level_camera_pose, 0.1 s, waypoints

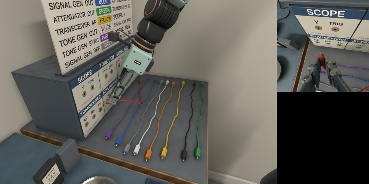R -85 283 449, -50 86 -1, -6 -3 100, 15. Camera 440, -1 51 86, 100 3 0
R479571362450586499494497600015

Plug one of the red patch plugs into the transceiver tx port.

R479576366451587506509498600000
